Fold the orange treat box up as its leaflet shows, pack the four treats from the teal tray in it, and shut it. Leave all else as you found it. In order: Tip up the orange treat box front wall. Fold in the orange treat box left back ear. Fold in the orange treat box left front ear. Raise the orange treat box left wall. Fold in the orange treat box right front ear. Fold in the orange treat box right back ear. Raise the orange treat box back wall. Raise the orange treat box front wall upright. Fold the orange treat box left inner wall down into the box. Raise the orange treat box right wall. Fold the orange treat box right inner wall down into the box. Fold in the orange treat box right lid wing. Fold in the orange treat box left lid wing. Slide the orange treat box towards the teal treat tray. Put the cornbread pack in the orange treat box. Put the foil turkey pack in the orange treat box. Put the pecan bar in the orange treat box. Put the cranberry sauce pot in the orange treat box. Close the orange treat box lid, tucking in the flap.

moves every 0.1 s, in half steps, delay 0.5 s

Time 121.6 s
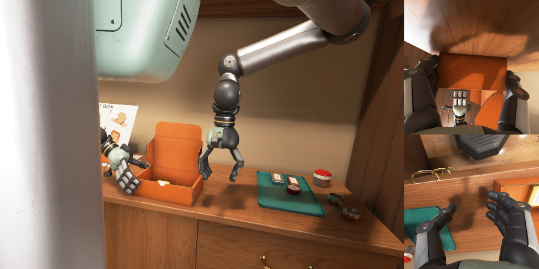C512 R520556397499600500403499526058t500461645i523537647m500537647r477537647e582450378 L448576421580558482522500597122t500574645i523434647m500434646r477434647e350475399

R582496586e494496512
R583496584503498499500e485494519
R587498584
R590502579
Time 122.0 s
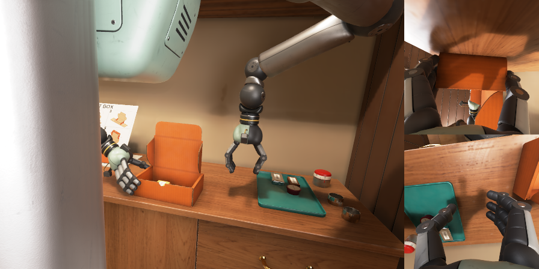C512 R540556414500600500403500525058t500461645i523537647m500537647r477537647e587447372 L448576421580557482522500597122t500574645i523434646m500434646r477434647e350475399

R589516571501498498500
R584528564
R565526548
R546520533
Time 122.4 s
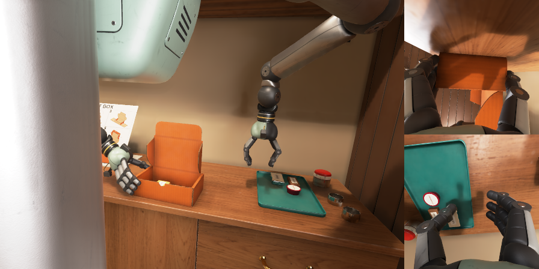C512 R559556433499600500403499523058t500461645i523537647m500537647r477537647e585446375 L448576421580558482522500597122t500574645i523434647m500434646r477434647e350475399

R522510514
R505502503
hold
hold
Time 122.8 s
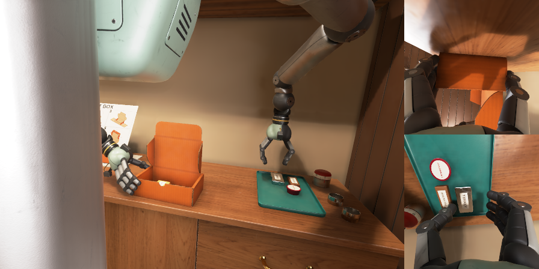C512 R576561447499600499403500522058t500461645i523537647m500537647r477537647e578450383 L448576421580557481522500597122t500574645i523434646m500434646r477434647e350475399

hold
hold
hold
R496498498
